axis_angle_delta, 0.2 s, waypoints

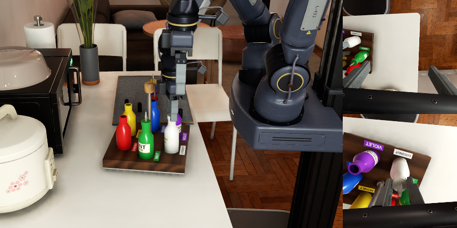R 372 147 899, 0 0 -100, -29 96 0, 26. L 349 383 1110, 0 0 -100, 0 100 0, 110. Base. Camera 348 1308 1474, 2 -90 -44, -100 -3 2

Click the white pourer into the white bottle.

right position: 0.0 0.0 -0.3; gripper: 4.0
left position: 0.0 0.0 0.0
base: 0.0 0.0 0.0
